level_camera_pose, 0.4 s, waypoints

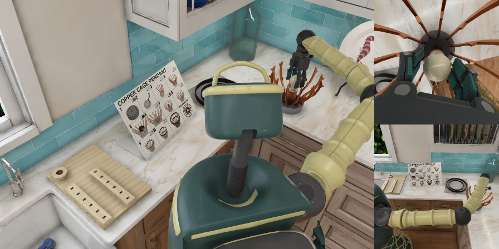R 561 978 1442, 0 100 -1, 27 -1 -96, 70. Base. Camera 1143, 1 66 75, 100 -1 0
R640745611500600499527499404070 B500500500

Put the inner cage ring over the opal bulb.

R637729610500600500551500414070
